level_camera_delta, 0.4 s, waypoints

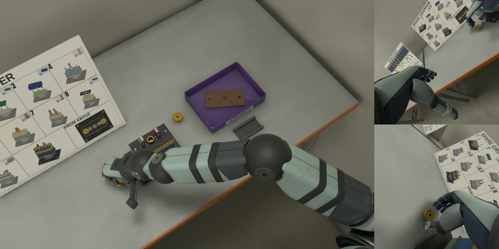R -231 1006 338, 0 100 -1, -93 0 37, 40, tips 13 13 104, 17 66 105, 3 66 105, -11 67 102. L -278 868 -21, 0 100 0, 76 0 -65, 81, tips 13 10 103, 18 -89 104, 3 -89 105, -11 -90 102. Base. Camera 1039, -4 89 45, 100 5 0

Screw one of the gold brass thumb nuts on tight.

R500516501500500500501t500500500i500500500m500500500r500500500 L500500500
